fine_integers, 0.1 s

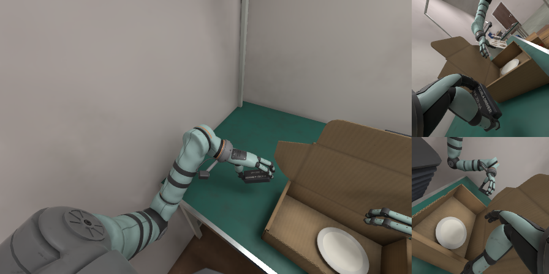R 415 -204 904, 3 10 -99, 30 95 10, 81, tips 13 -26 93, 18 104 94, 3 105 95. L 441 103 888, 15 -37 -92, -33 86 -40, 71, tips 13 1 105, 18 -83 105, 3 -83 105. Base. Head 34 35. Camera 168 48 1312, 56 46 -69, 54 -83 -11
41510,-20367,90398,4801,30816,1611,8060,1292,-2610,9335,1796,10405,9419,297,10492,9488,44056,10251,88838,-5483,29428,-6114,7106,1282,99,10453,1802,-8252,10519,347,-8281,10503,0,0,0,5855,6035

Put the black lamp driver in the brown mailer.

41508,-20385,90369,4803,30818,1614,8032,1312,-2607,9334,1795,10467,9418,301,10495,9482,40705,5847,89258,-2977,30485,-5086,5620,1183,-1100,10553,1785,-7586,10628,347,-7896,10524,-2,2,1,5841,6034
